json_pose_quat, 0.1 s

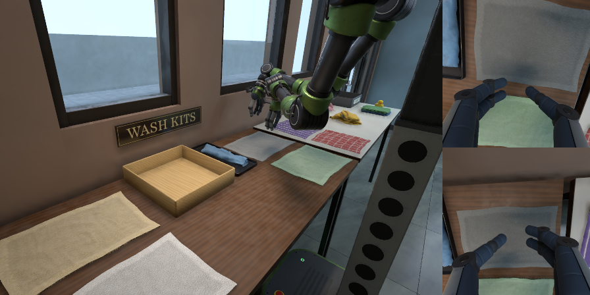R 613 -243 165, 11 -1 -99, 2 -100 1, 31, tips 0 -25 145, 12 23 146, -12 23 146. L 448 -163 148, 9 0 -100, 1 -100 0, 30, tips 0 24 146, 12 -24 147, -12 -24 147. Base. Camera -101 924 546, 57 -71 -41, -77 -64 4
{"right": {"position": [0.613, -0.243, 0.165], "rotation": [0.004, 0.999, 0.008, 0.053], "gripper": 0.031, "thumb": [0.000, -0.025, 0.145], "index": [0.012, 0.023, 0.146], "middle": [-0.012, 0.023, 0.146]}, "left": {"position": [0.448, -0.163, 0.148], "rotation": [0.001, -0.999, -0.006, -0.045], "gripper": 0.030, "thumb": [0.000, 0.024, 0.146], "index": [0.012, -0.024, 0.147], "middle": [-0.012, -0.024, 0.147]}, "base": [0.000, 0.000, 0.000]}

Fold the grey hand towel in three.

{"right": {"position": [0.615, -0.246, 0.163], "rotation": [0.003, 0.999, 0.008, 0.052], "thumb": [0.000, -0.025, 0.146], "middle": [-0.012, 0.024, 0.146]}, "left": {"position": [0.451, -0.166, 0.146], "rotation": [0.003, -0.999, -0.006, -0.044], "gripper": 0.031, "index": [0.012, -0.023, 0.147], "middle": [-0.012, -0.023, 0.147]}}
